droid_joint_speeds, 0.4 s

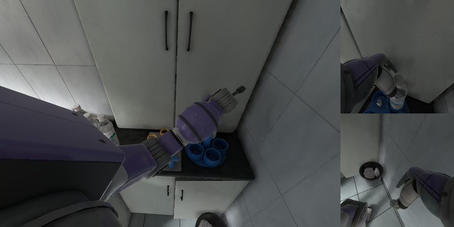R joints -22 27 -25 76 -19 -15 74, 116 -227 605, -14 24 -96, 95 -25 -20, 25, tips 15 19 125, 15 75 126, 7 44 74, -10 40 66. L joints 43 11 -20 86 -16 -86 97, 611 223 1031, 53 -17 -83, -30 -95 0, 37, tips 15 -11 124, 15 -82 126, 6 -44 73, -10 -40 65. Torso joints 541. Base. Head 40 40. Camera 66 55 1445, 59 49 -64, 64 -77 0

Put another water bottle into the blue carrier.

[0.00, 0.00, 0.00, 0.00, 0.00, 0.00, 0.00, 0.74, 0.000, 0.000, 0.000, 0.000, 0.000, 0.000, 0.000, 0.000, 0.000, 0.000, 0.000, 0.000, 0.06, 0.00, 0.03, 0.08, 0.02, -0.12, -0.08, 0.61, 0.000, 0.000, 0.000, 0.000, 0.000, 0.000, 0.000, 0.000, 0.000, 0.000, 0.000, 0.000, 0.000, 0.000, 0.000, 0.000, 0.00, 0.00]
